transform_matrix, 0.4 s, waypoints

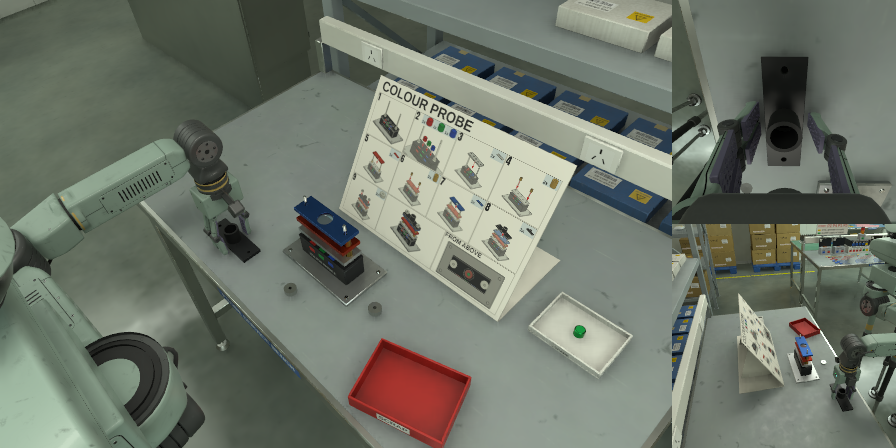R 555 363 19, 0 0 -100, 100 -2 0, 55. Base. Camera 267 -413 820, 41 56 -72, 73 -67 -11
matrix: 0.021 1.000 -0.002 0.555 1.000 -0.021 0.000 0.363 -0.001 -0.002 -1.000 0.019; gripper: 0.055
base: 0.000 0.000 0.000

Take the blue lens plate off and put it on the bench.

matrix: 0.020 1.000 -0.001 0.556 1.000 -0.020 0.001 0.362 0.001 -0.001 -1.000 0.041; gripper: 0.056
